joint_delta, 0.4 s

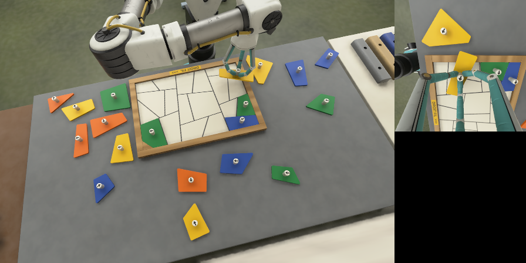R joints 109 33 -87 117 -79 94 -55, 411 -33 69, 1 0 -100, 76 -65 1, 10, tips 0 -11 199, 10 6 200, -10 5 199. Torso joints 231. Base. Camera 814 -352 700, -36 12 -92, 41 91 -4

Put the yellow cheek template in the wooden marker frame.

R484535514627507494417490t500505499i492495497m507496497 B500500500
